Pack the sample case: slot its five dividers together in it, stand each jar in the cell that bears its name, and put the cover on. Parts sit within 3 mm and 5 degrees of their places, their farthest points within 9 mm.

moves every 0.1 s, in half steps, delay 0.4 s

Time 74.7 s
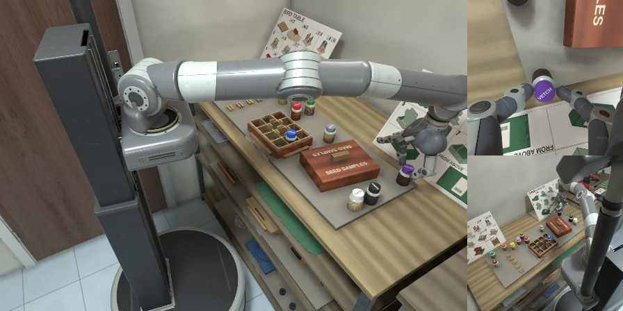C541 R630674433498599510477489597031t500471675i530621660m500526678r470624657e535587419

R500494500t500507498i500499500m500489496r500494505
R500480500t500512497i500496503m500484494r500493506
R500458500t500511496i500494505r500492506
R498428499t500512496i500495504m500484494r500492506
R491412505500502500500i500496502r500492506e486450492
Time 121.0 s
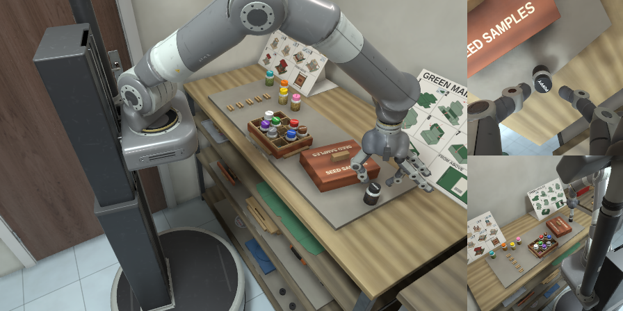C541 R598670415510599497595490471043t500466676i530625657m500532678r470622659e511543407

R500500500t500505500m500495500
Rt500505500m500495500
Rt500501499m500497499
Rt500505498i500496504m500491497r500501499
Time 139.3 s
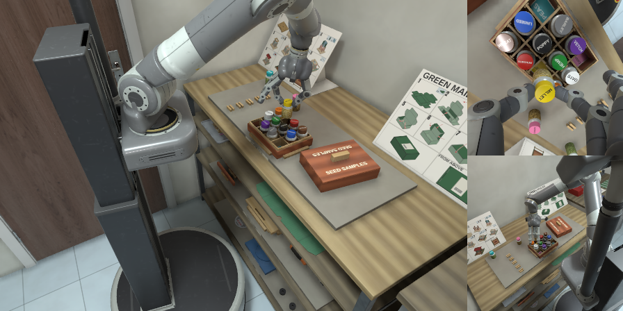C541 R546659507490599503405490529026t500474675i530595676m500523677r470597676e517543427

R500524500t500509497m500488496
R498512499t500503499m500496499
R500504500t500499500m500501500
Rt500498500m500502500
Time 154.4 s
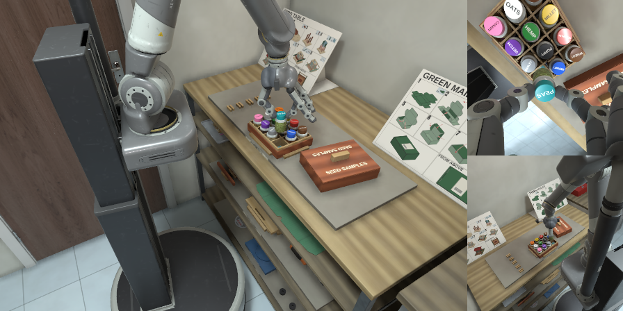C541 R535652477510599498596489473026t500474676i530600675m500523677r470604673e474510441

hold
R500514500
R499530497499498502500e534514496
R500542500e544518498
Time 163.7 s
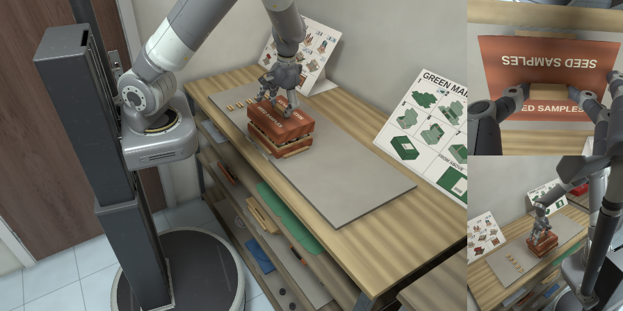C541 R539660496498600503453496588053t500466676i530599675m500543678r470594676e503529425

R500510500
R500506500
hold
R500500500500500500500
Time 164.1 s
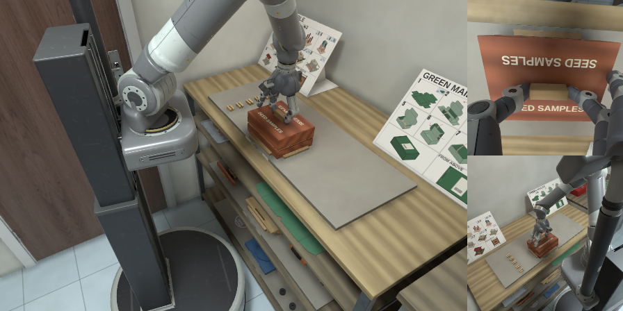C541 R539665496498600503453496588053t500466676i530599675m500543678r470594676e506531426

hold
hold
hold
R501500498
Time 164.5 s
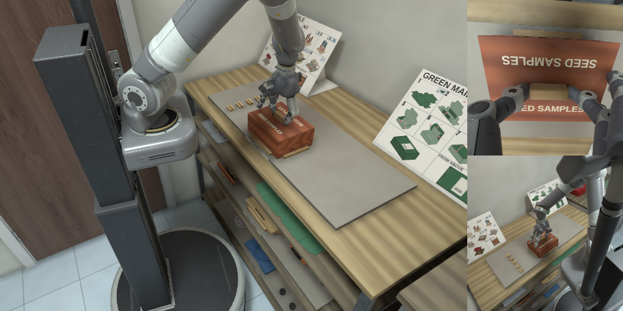C541 R538665496499600503453497588053t500466676i530599675m500543678r470594676e506531427

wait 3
R500502500t500511497m500481497
Rt500501500m500499500
Rt500498500m500501500
Rt500497500m500502500
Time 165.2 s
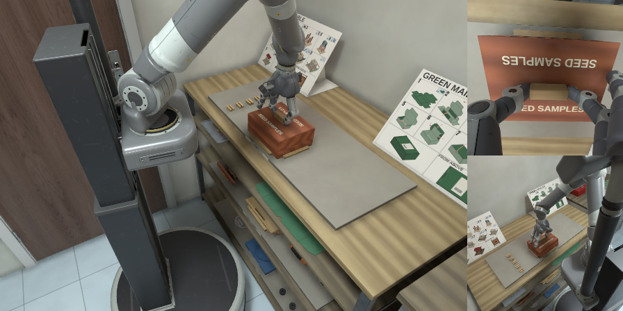C541 R539665495499600503453497588054t500466676i530599675m500543678r470594676e506531427

Rt500496500m500503500
Rt500487500i500507496m500507500r500509496
Rt500483500i500515491m500507500r500519490
Rt500483500i500519487m500503500
Rt500487499i500516488m500498499r500516489
Rt500491499i500511491m500495499r500513490
Ri500507494m500496500r500511492
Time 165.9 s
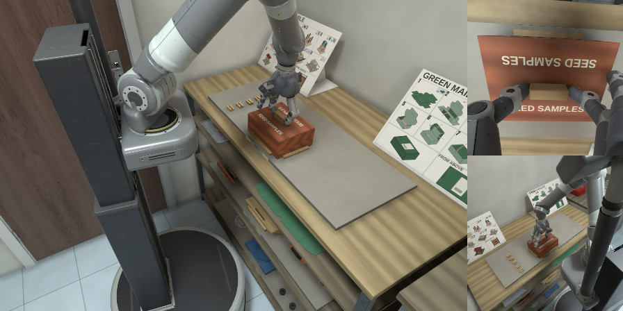C541 R539665496499600503453497588067t500459676i530603673m500550678r470599674e506531427

Rt500498500
Rt500504501i500502498r500503498
Rt500506501
Rt500508501
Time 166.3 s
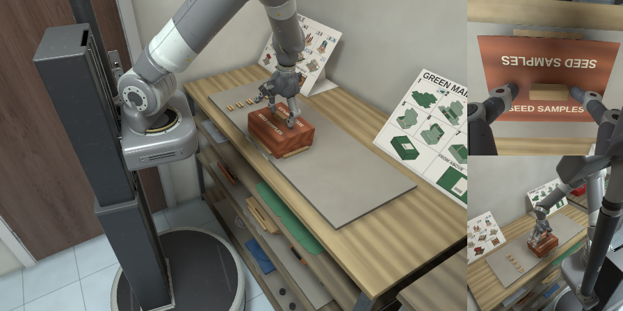C541 R539665495499600503453497588081t500444675i530622659m500548678r470622659e506531427

Rt500507500
Rt500506500i500501500
Rt500505500r500501499
hold
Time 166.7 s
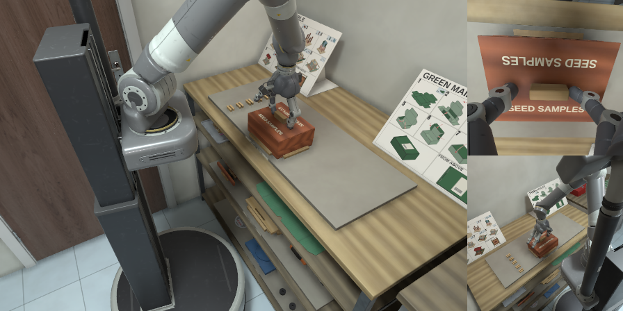C541 R539665495499600503453497588076t500448676i530624657m500547678r470624658e506531427

hold
R500490500
R500472500
R500448500t500499500r500502498
R500426500t500498500e462472483
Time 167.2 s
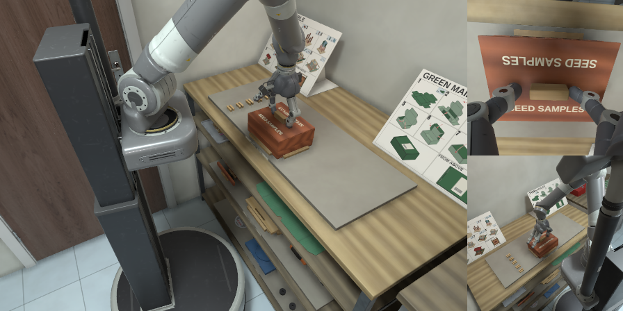C541 R539665495499600503453497588072t500452676i530625657m500547678r470623658e506531427

R500424500
R499440497t500498500
R498464499
R500486500
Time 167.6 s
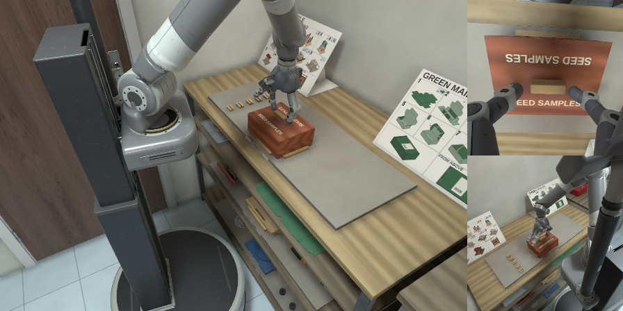C541 R539656496499600503453497588071t500453676i530625657m500547678r470623659e500526424

R502498501
hold
hold
hold
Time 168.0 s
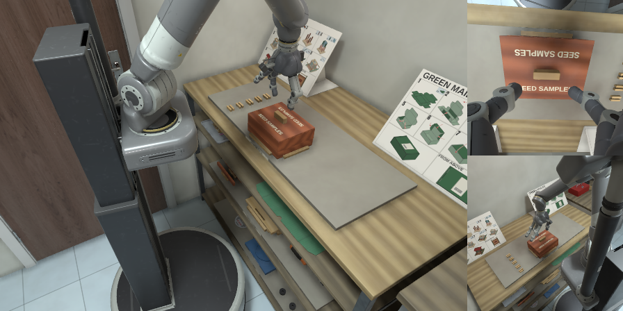C541 R538645495499600503453497588072t500451676i530625657m500547678r470623659e495523423

hold
hold
hold
hold
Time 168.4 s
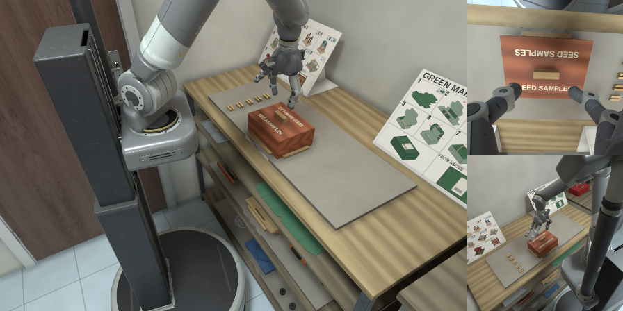C541 R539645496499600503453497588072t500451676i530625657m500547678r470623659e495523423

hold
hold
hold
hold
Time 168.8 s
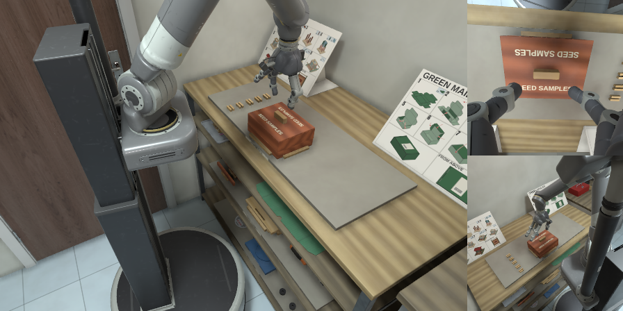C541 R539645496498600503453497588072t500451676i530625657m500547678r470623659e495523423

hold
hold
hold
hold
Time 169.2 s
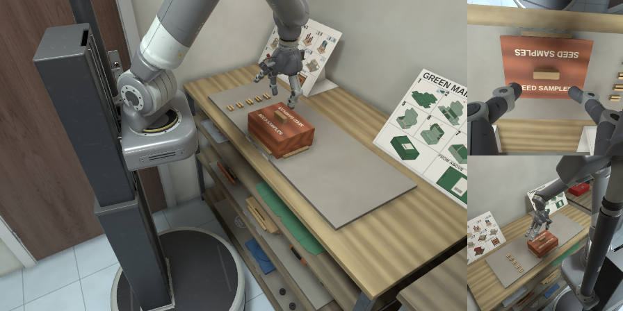C541 R539645496498600503453497588072t500451676i530625657m500547678r470623659e495523423

done
